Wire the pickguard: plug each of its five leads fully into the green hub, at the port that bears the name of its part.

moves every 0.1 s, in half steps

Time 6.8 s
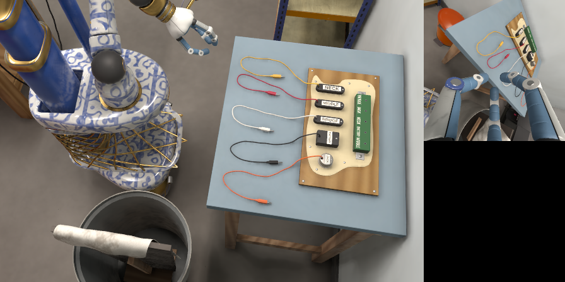C567 R496758438572567481510463408025t500480646i518510647m482510647e404746511

B549500500
B548500500
B544500500
B540500501
B534500501
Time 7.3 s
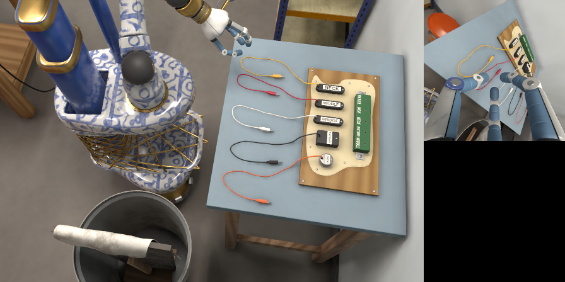C567 R520758436572567481510463408025t500480646i518510647m482510647e429746510

B527500500
B519500500
B510500500
hold
hold
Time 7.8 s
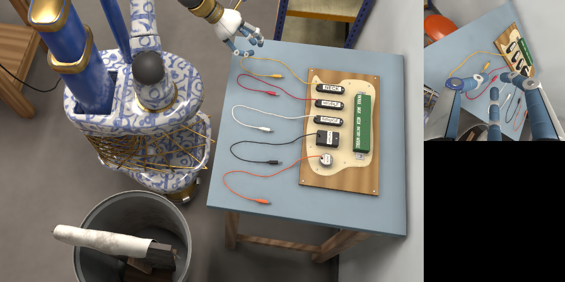C567 R527758436572567481510463408025t500480646i518510647m482510647e437746509

hold
hold
R506512487
R512524474500502500500
R517538459501502498500
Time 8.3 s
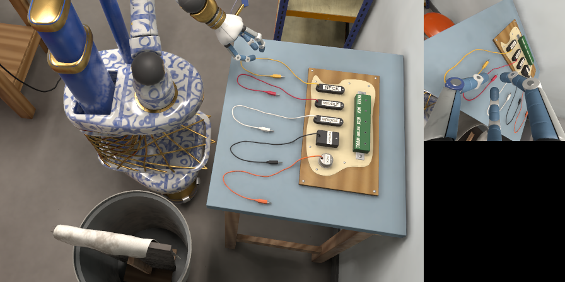C567 R529762432572567480509463408025t500480646i518510647m482510647e438744508

R520550450499502497500e524476484
R523556446499504497500e531476482
R521556452499504497500e527474479
R514550461499504497500e521478481
R511540472e515484486
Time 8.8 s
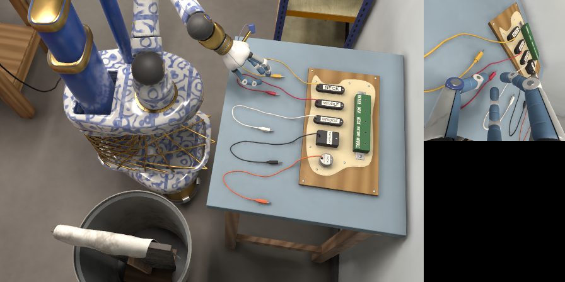C567 R534776420573565478506462408024t500480646i518510647m482510647e445737503

R507526485499502497500e508492494
R502516494
hold
R500502500
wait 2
R504504495
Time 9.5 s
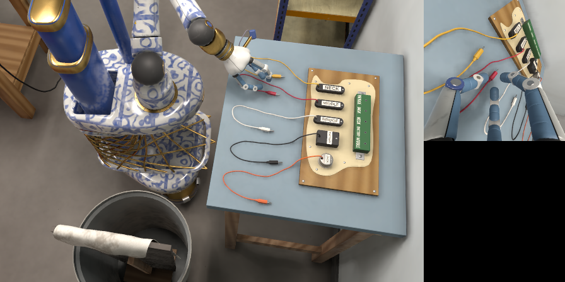C567 R535779419573564477505462408024t500480646i518510647m482510647e446736502

R507508490
R510512487
R510514488
R507518490
R504518493t500502500i498499500m502499500
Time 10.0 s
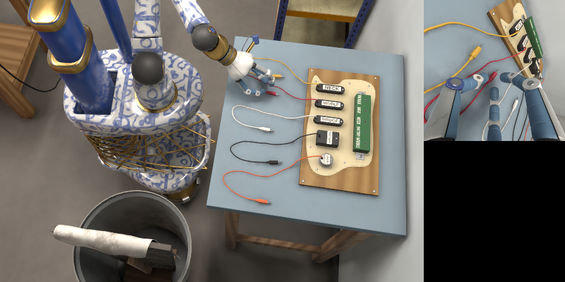C567 R537782416573564477505462408024t500480646i518510647m482510647e449733499

R503516497i497498499m504498499
R501514498t500502499i496498498m504498498e506502500
R500510500t500503500i496498500m504498500
R500508500t500504501m503498501
Rt500503501i498499501
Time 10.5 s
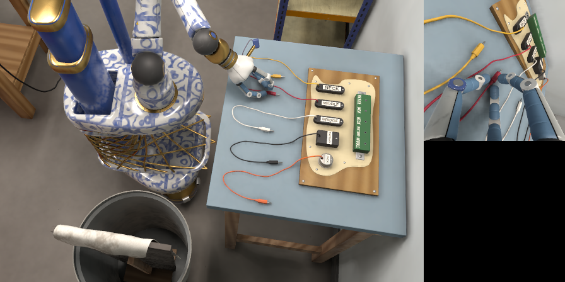C567 R537786415573564477505462408016t500483646i514508646m486508646e450732498

R500502500t500504500i496498500m504497500
R500502500t500505500i496498500m504498500
R500502500t500503499i497498499m504498498
Rt500501500i499499500m502499500
Rt500502499i498499499m503498499
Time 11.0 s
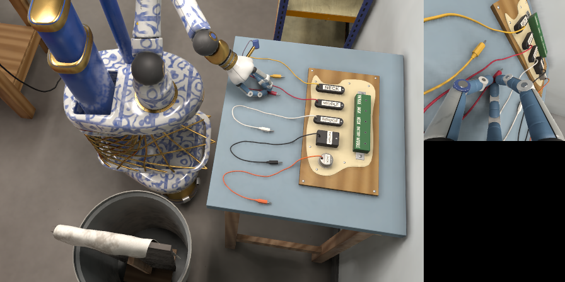C567 R537786415573564477505462408005t500489646i509506646m492505646e450732498

R500500500i497498499m503498499
Rt500501500i499500500m501500500
Rt500501500i498499499m502499499
Rt500500501i501500501m498501501
hold
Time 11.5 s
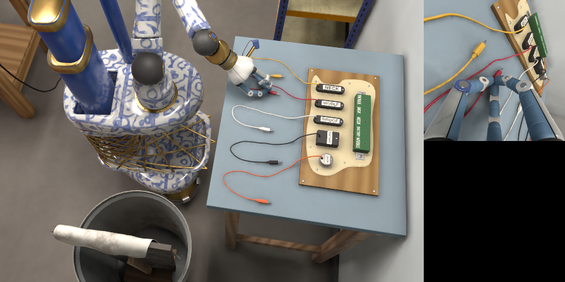C567 R537786415573564477505462408002t500490646i508505646m493504646e450732498

hold
hold
hold
hold
hold
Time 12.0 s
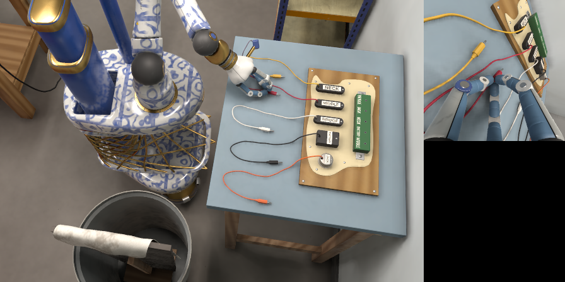C567 R537786415573564477505462408004t500490647i509505647m492505647e450732498

Rt500496500i503502500m496502500
R503498499t500493500i506504500m494504500
R504498499500502500500
R504498499500504500500m496502500
R503498499500504500500
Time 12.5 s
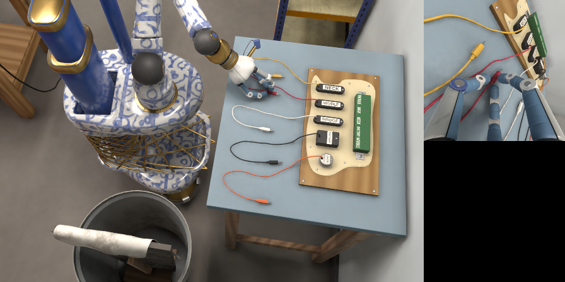C567 R538786415573564476504462408017t500483647i514508647m486508646e450733498

R503500499t500503500i497498500m502498500
R503502499t500505500i496497500m504498500
Rt500505500i495497500m504498500
R500504500i498499500
R500504500t500503498i496498498m504498498
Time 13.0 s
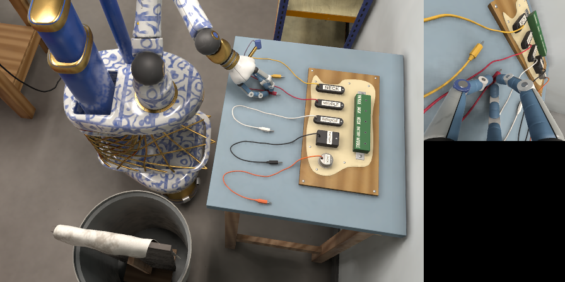C567 R538787415573564476503462408008t500488647i511506647m489506647e450733498

Rt500502500i498499500m502499500
R500502500t500502499i496498498m502498499
Rm502499499
Rt500502499m503498499
Rm502498499
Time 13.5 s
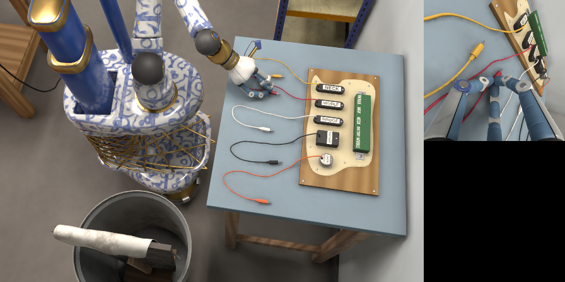C567 R538787415573564476503462408002t500490646i507504645m492506646e450733498

hold
hold
R500496500
R501488498
R503472497497498501500
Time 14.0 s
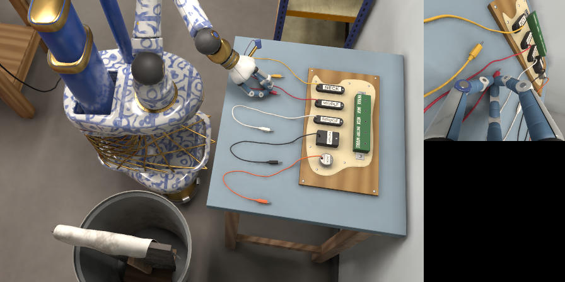C567 R539785415572564476503462408002t500490646i507504645m492505646e450733498

R508458494491494503500e504500499
R516444488478482510500e513494492
R527434481466470516500e520480477
R537434470454458521500e525468462
R547438464445450527500
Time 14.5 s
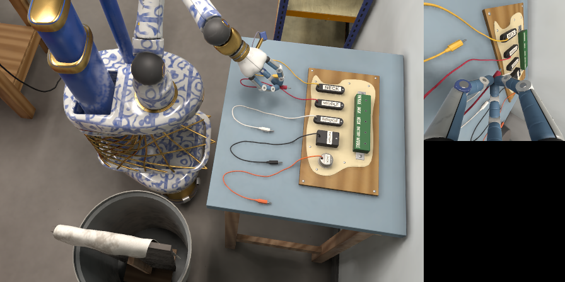C567 R545770410570567475533439428002t500490646i507504645m492505646e454729494

R555446458440446530500
R558454455440444530500e530458432
R561462452443444528500e533462427
R565466453443442528500e533464422
R566472451443440528500e536470419
